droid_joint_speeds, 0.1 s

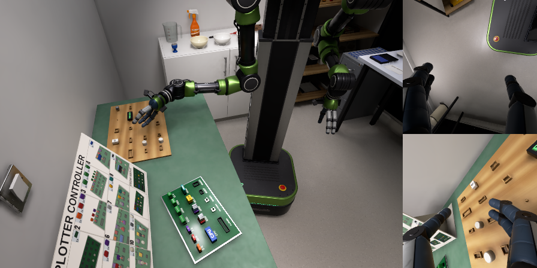R joints 72 -15 111 -91 43 -114, 344 -635 947, 56 -65 -51, -70 -3 -72, 69, tips 0 -44 145, 12 42 146, -12 42 147. L joints 0 -52 138 0 -105 0, 163 221 832, 37 0 -93, -93 0 -37, 126, tips 0 75 145, 12 -74 147, -12 -74 147. Torso joints 644. Base. Camera 1067 -228 1594, -71 -13 -69, -14 99 -4

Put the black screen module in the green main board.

[0.55, 0.79, -0.21, -1.07, 1.53, 0.53, 0.46, 0.000, 0.000, 0.000, 0.000, 0.000, 0.000, 0.000, 0.000, 0.000, 0.00, 0.00, 0.00, 0.00, 0.00, 0.00, 0.00, 0.000, 0.000, 0.000, 0.000, 0.000, 0.000, 0.000, 0.000, 0.000, 0.000, 0.000, 0.000, 0.00]
